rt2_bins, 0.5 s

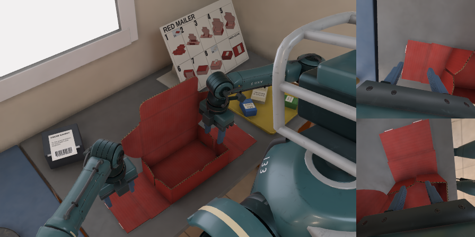R 417 -106 80, 1 0 -100, -100 -1 -1, 49. L 414 253 72, 9 -6 -99, 0 -100 6, 62. Base. Camera -74 416 836, 57 -44 -69, -61 -79 -1

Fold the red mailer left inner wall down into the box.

0 128 128 128 128 128 128 133 127 135 83 126 143 128 111 128 128 128
